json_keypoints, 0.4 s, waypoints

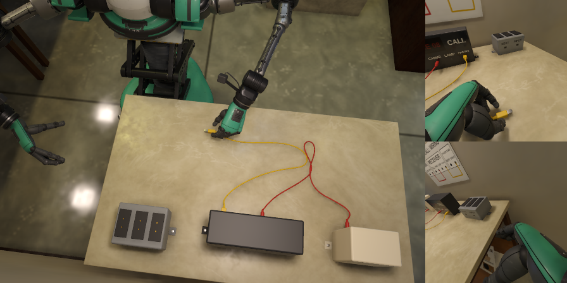R 599 -145 118, -25 77 -59, 97 20 -15, 96, tips 15 -12 123, 21 106 124, 4 106 125, -13 107 122, -28 104 102. L 464 323 32, -1 -51 -86, -100 1 0, 12, tips 15 -28 124, 15 -66 125, 6 -43 74, -10 -40 66, -22 -39 59. Base. Camera 890 370 1027, -36 -5 -93, -12 99 0
{"right": {"points": [629.6, -236.4, 189.3, 543.3, -156.1, 127.2, 655.5, -133.0, 109.3], "thumb": [15.0, -12.0, 123.1], "index": [21.1, 105.6, 124.2], "middle": [4.0, 106.3, 125.3], "ring": [-12.5, 106.7, 121.6], "little": [-28.1, 104.4, 102.2]}, "left": {"points": [464.7, 383.6, 135.4, 448.1, 322.9, 32.0, 479.8, 322.5, 32.0], "thumb": [14.8, -28.0, 124.3], "index": [15.4, -66.2, 125.4], "middle": [6.5, -43.2, 74.5], "ring": [-10.1, -40.1, 65.7], "little": [-21.6, -38.8, 59.3]}, "base": [0.0, 0.0, 0.000]}

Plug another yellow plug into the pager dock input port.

{"right": {"points": [629.4, -236.4, 189.5, 543.1, -156.0, 127.3, 655.4, -133.0, 109.5]}, "left": {"points": [464.3, 379.3, 125.3, 447.6, 318.5, 21.9, 479.8, 318.1, 22.0], "thumb": [15.5, -27.5, 124.2], "index": [15.4, -66.3, 125.4], "middle": [6.4, -43.3, 73.8], "ring": [-10.1, -40.3, 65.4], "little": [-21.0, -38.9, 58.7]}, "base": [0.0, -0.1, 0.000]}
